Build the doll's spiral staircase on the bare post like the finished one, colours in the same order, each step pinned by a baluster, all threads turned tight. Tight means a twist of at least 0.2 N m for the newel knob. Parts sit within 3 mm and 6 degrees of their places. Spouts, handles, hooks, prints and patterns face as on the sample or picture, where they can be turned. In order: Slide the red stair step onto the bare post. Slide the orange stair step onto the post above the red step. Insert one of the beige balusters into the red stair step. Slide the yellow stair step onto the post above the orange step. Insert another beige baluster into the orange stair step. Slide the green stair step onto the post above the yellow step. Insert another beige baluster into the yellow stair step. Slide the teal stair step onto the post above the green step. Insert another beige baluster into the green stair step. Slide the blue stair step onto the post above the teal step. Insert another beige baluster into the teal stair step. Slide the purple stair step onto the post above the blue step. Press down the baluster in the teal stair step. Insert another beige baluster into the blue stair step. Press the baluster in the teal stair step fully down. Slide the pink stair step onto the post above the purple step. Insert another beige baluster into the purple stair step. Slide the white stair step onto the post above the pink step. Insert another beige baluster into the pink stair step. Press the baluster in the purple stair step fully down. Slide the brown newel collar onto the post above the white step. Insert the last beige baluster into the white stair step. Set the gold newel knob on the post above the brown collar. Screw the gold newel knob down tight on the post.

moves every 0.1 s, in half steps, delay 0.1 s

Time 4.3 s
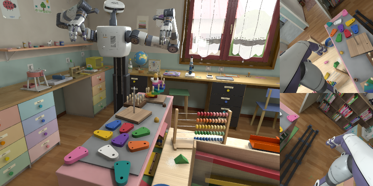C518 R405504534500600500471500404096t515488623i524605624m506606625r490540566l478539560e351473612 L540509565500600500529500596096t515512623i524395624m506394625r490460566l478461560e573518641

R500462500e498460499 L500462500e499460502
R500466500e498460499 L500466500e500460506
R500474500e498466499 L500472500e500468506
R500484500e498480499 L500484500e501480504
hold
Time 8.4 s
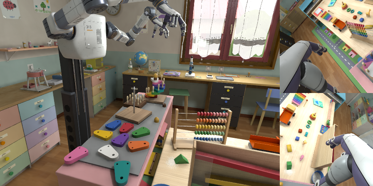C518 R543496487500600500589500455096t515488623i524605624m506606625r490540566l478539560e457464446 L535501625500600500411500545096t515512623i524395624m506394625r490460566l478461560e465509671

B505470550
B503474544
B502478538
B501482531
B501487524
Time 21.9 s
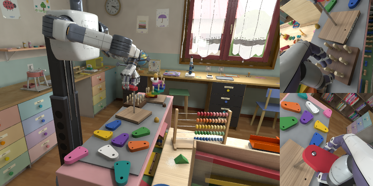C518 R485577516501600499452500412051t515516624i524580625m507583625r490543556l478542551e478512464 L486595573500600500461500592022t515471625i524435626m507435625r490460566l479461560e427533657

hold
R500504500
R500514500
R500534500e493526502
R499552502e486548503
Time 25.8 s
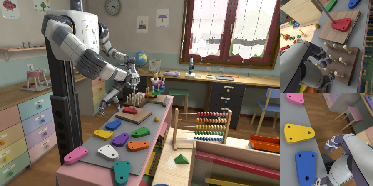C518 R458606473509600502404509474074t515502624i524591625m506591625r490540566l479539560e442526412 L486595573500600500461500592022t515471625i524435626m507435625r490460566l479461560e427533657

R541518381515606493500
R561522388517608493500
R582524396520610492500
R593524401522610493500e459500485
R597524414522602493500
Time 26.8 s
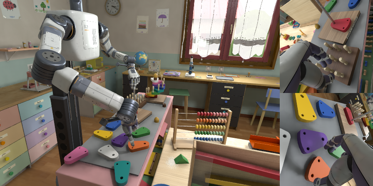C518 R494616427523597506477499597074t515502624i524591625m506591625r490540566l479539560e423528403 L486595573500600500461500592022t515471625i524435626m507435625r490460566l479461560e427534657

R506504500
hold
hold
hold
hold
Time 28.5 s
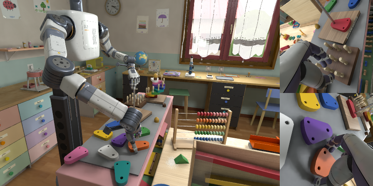C518 R495623427523597506477499597072t515503624i524590625m506590625r490540566l479539560e426533407 L486595573500600500461500592022t515471625i524435626m507435625r490460566l479461560e427534657

R500504500500502500500t500507500i500494500m500495500
R501504498500502500500t500506500i500494500m500495500
Rt500505500i500494500m500495500
R501502496498502499500t500505500i500494500m500495500
Rt500499500i500493500m500501500
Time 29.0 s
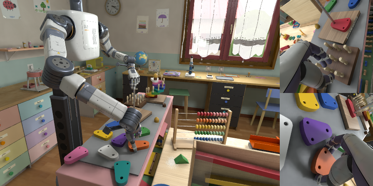C518 R495623427523597506478499598060t515510624i524588625m506584625r490540566l479539560e426533407 L486595573500600500461500592022t515471625i524435626m507435625r490460566l479461560e427534657

Rt500501500i500498500m500499500
Rt501514499i500492500m500494499r500500498l500500499
R500496500t502528496i499486500m500487498r500500497l500500497e500490494
R496472518t503536492i499481499m500483496e487476483
R494446540500502500500m500483496r500500497l501500497e474464472
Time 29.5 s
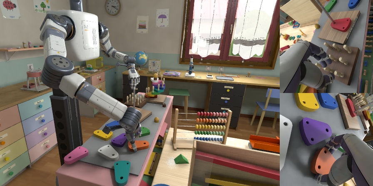C518 R495622428523597506478500598057t515512624i524586625m506583625r490540564l479539557e425531405 L486595573500600500461500592022t515471625i524435626m507435625r490460566l479461560e427534657

R489420573500504500500t502536491i499480498m499482495r500500497l501501498
R482408598499504502500m499482496l501501498
R480400614499504502500r500500497l500500498
R477402623501506503500
R478404626501508503500r500500497l500500498e502464488
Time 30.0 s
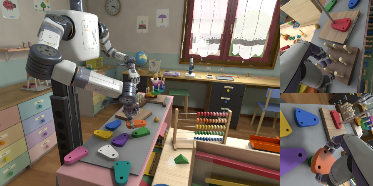C518 R490599452522597504482500598057t515513624i524586625m506583625r490540560l479540554e419520398 L486595573500600500461500592022t515471625i524435626m507435625r490460566l479461560e427534657

R478406628501506503500e517466493
R476408632501506503500
R475412634501506503500t503535491r500501498l500501498
R477416636501508503500
R476422632501508503500
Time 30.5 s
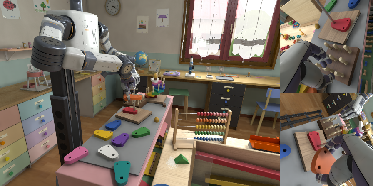C518 R484576485521598502488500599057t515513624i524586625m506583625r491541557l479541552e428515400 L486595573500600500461500592022t515471625i524435626m507435625r490460566l479461560e427533657

R477438623501506503500r499502499l500501499
R480456608501504503500e577500545
R486482582e560504539
R490504552
R496514524500500500500
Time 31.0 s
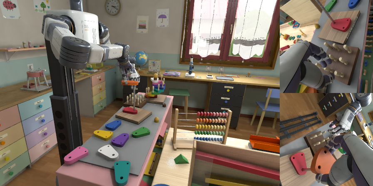C518 R479567510520598502491500600057t515513624i524586625m506583625r490542556l478542551e444516409 L486595573500600500461500592022t515471625i524435626m507435625r490460566l479461560e427534657

R497512508
R500508500
hold
hold
hold
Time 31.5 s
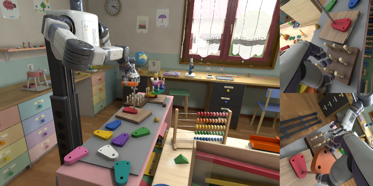C518 R479569511520598501491500600057t515513624i524586625m506583625r490542556l478542551e445517410 L486595573500600500461500592022t515471625i524435626m507435625r490460566l479461560e427533657

R499502497 L500506500
R499506496502498501500 L500512500
R499514496503496499500 L503528503
R499520496t504535491i498480498r500501500 L507542505
R499526497 L505550504
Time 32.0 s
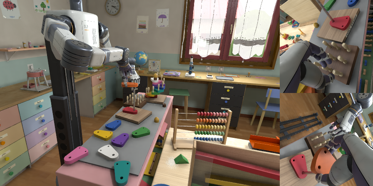C518 R479572510520598503489499599057t515513624i524586625m506583625r490542556l478542551e443518410 L487600573500600500461500592022t515471625i524435626m507435625r490460566l479461560e427535656

R501528498 L501548503500502500500
R500524500 L500536500
R500514500 L500520500500500500500
R500506500
hold
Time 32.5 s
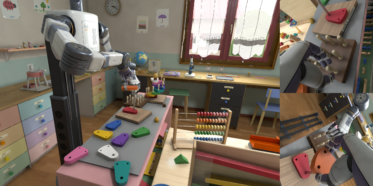C518 R479576510521598503489499599057t516513624i523586625m506583625r490543556l478542551e443521410 L487608574500600500461500592022t515471625i524435626m507435625r490460566l479461560e426538654

L500500500
hold
hold
R500504500
R500512500
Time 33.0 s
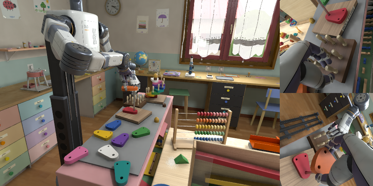C518 R479577510520598503489499599057t515513624i523586625m506583625r490543556l478542551e443521410 L487608574500600500461500592022t515471625i524435626m507435625r490460566l479461560e426538654

R500528500
R500546500
R500560500
R499566497
R498568499
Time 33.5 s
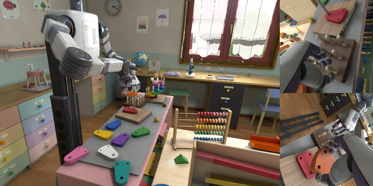C518 R479589510520598503489499599057t515513624i523586625m506583625r490543556l478542551e441527412 L487608574500600500461500592022t515471625i524435626m507435625r490460566l479461560e426538654

R500570500
R500568500
R501566498
R501560498
R500552500e500518513
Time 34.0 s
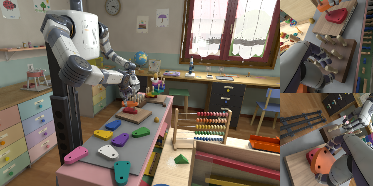C518 R479606510520598503489499599057t515513624i523586625m506583625r490543556l478542551e439534416 L487608574500600500461500592022t515471625i524435626m507435625r490460566l479461560e426538654

R498542499500500500500t502535491m500482496e503510510
R498532499e501510509
R500520500
R500510500
R500504500
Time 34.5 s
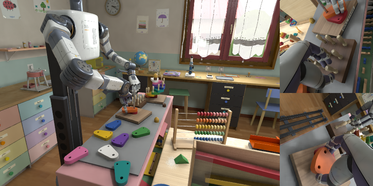C518 R479613510520598503489499599057t515513624i523586625m506583625r490543556l478542551e439536417 L487608574500600500461500592022t515471625i524435626m507435625r490460566l479461560e426538654

hold
hold
Rt501518498i499490500m500491499 Lt500494500i500506500m500505500
Rt501500500i500500501m500499500
R500502500500502500500t500498500i500502500m500502500 L500500500500498500500t500494500i500506500m500506500
Rt500496500i500504500m500504500 Lt500494500i500506500m500506500
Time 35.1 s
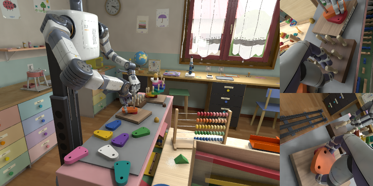C518 R479613510520598503489499599060t515510624i523587626m506584625r490543556l478542551e439537417 L487608574500600500461500592011t515466625i524440626m507440625r490460566l479461560e426538654

Rt500488500i500510500m500510500r500499502l500499501 Lt500495500i500506500m500506500
R500502500500502500500i500511500r500500504l501497503 L501500498500498500500t500499500i500507500m500503500
R500498500t501494500i501510499m500503500r500499504l500499504 Lt500495498i499502499m499502499r500500499
R500490500t501501500i501504499r500498506l500499503 L500500500t501490496i499503498m499504497r500500498l500500498
R497476497502504501500i500496500r500498505l500500506 L501496503t501485495i499503498m499505497r500500497l500500497
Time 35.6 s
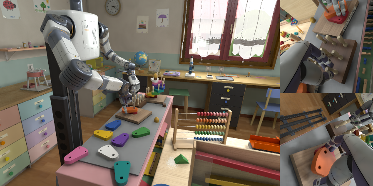C518 R479613510520598503491499600080t515501625i524599625m506592625r490542561l478540554e439537417 L487608573500600500460500592006t515464625i524444626m506443626r490460566l479461560e425539654

R491466490503512503500t500502500i500492501r500499504 L502486501i499505498m500506497r500500497
R479464475506530506500 L500466500t501488496r500500497l501500497e504488508
R466470464510552508500i500496500r500500502 L499444497500502500500r500500497e506480513
R458480457513578511500 L496418488i498506498r500500497l501499498
R457486455516596514500 L495402477t501489497r500500497l500500498
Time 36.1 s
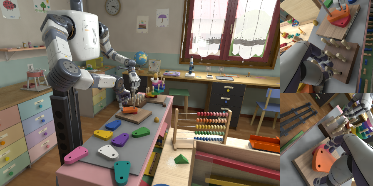C518 R473605504516599503526493596073t515502625i524591626m506591625r490540566l478540559e423538409 L487597573500600500461500592004t515463624i524444626m507443626r490460561l479461555e427535657

R458492451515606516500 L493414459
R461496448513610517500 L492438444r500499497l500500498
R463500444510614519500 L492466427500494500500
R466502441508616518500 L491486418500488500500
R470504441507616517500 L486506408500466500500t500489496r499499499l500499499e484620397
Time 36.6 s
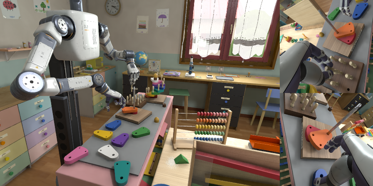C518 R463604490504600505594495532073t515502625i524591625m506591625r490540566l478540559e387549413 L485583558500600500457500590005t515463625i524444626m507443626r491459558l479460553e434545649

R475506440502612518500 L486520402499440497500e442634358
R479508441500606519500 L486530397497422497500
R485510441498600518500 L486540402496418494500r500499499l500499499
R489514443495600520500e496556582 L486546410497422497500e397560336
R494516440493606521500e518560592 L487548423499438497500e440532383
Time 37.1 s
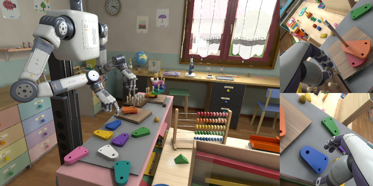C518 R458606474494600507582509443073t515502625i524591625m506591625r490540566l478540559e376561431 L482591533503600498413503548004t515463624i523444626m507443626r490458556l478459552e414571609

R498516442492606523500e532558594 L491542442499456497500r500498499e482516432
R500514453491588520500e537546581 L496528469499478497500e504506476
R502512465492568516500e540532561 L499514491e507502498
R506510470492558512500e528534593 L498506499e508500507
R508510467492560512500e521540656 L499504497e509500505
